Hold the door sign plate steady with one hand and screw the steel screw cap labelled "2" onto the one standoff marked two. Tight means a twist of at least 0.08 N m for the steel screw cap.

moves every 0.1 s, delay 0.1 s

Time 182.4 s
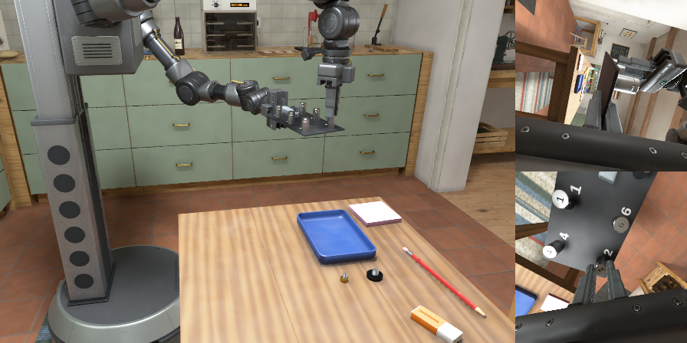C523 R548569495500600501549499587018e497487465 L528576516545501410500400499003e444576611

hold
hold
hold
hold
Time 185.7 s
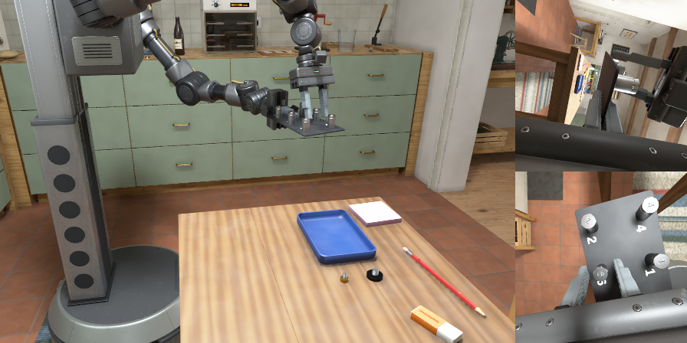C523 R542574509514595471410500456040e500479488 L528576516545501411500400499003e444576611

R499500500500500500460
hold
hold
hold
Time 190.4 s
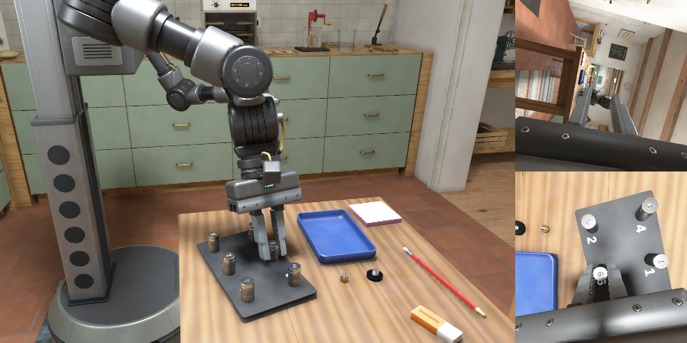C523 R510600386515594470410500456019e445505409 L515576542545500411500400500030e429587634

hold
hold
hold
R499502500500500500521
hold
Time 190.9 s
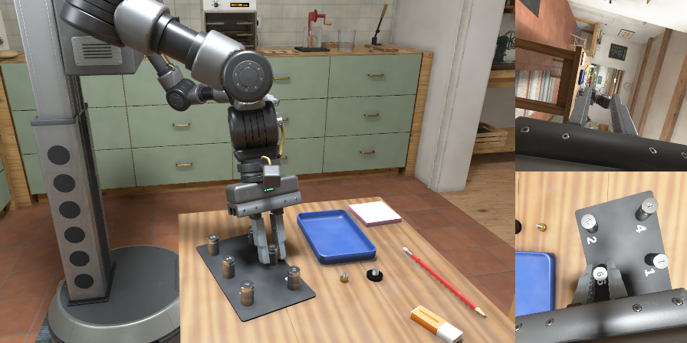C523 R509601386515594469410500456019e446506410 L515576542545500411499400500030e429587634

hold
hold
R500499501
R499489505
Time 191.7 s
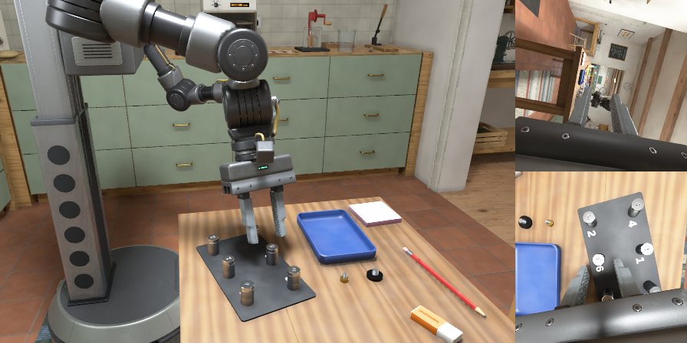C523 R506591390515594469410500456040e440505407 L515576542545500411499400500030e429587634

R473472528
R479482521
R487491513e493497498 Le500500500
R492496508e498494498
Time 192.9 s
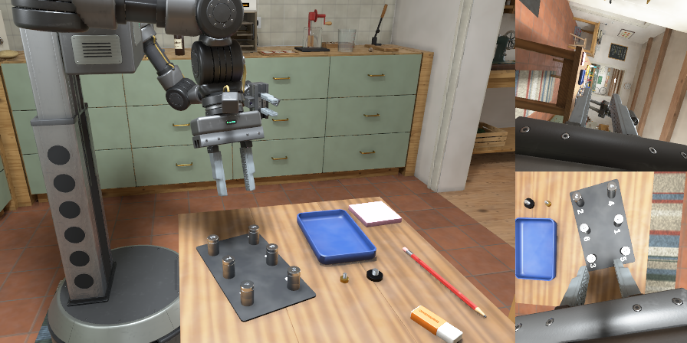C523 R494578402515594469410500456040e429502404 L515576542545500411499400500030e429586634

hold
hold
hold
hold
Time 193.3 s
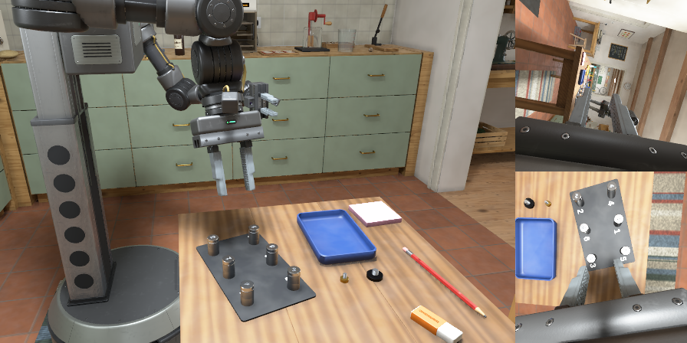C523 R494578402515594469410500456040e429502404 L515576542545500411499400500030e429586634

hold
hold
hold
hold
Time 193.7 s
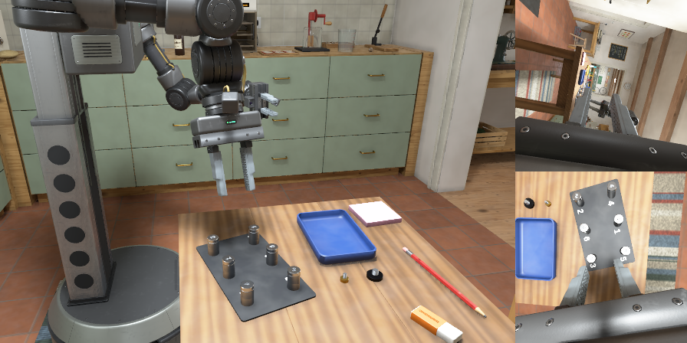C523 R494578402515594469410500456040e429502404 L515576542545500411499400500030e429586634

done
